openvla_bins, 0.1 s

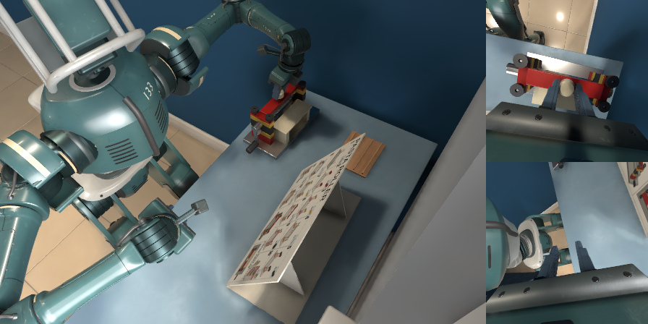R -154 124 847, -1 -6 100, 71 70 4, 32. L 113 -218 1152, -13 46 88, 62 -66 43, 29. Base. Camera 950, -7 -60 -80

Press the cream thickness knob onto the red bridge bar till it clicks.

128 128 128 128 128 128 75 128 129 130 128 128 128 39 128 128 128
